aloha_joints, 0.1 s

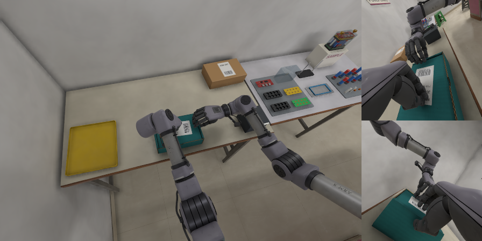R joints 40 5 62 80 -80 -75, 646 -80 899, 18 64 -75, 20 72 66, 30, tips 14 23 124, 22 67 126, 5 67 125, -13 68 122, -33 68 109. L joints 58 -11 46 31 -88 -68, 673 46 904, 3 -4 -100, -18 98 -4, 0, tips 2 -31 124, 19 -31 116, 5 -43 121, -11 -47 122, -28 -48 109. Torso joints 418. Base. Camera 386 223 1634, 39 -29 -88, -51 -86 5
[1.008, -0.197, 0.796, 0.534, -1.541, -1.183, 0.00, 0.002, -0.031, 0.124, 0.019, -0.031, 0.116, 0.005, -0.043, 0.121, -0.011, -0.047, 0.122, -0.028, -0.048, 0.109, 0.701, 0.090, 1.085, 1.390, -1.402, -1.311, 0.31, 0.014, 0.023, 0.124, 0.022, 0.067, 0.126, 0.005, 0.067, 0.125, -0.013, 0.068, 0.122, -0.033, 0.068, 0.109, 0.418, 0.000, 0.000, 0.000]

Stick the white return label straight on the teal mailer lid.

[0.974, -0.240, 0.827, 0.532, -1.535, -1.160, 0.00, 0.019, -0.076, 0.104, 0.019, -0.031, 0.117, 0.005, -0.041, 0.120, -0.011, -0.047, 0.122, -0.028, -0.048, 0.109, 0.692, 0.079, 1.080, 1.398, -1.395, -1.322, 0.19, 0.015, 0.027, 0.125, 0.022, 0.067, 0.126, 0.005, 0.067, 0.125, -0.013, 0.068, 0.122, -0.032, 0.068, 0.109, 0.417, 0.000, 0.000, 0.000]
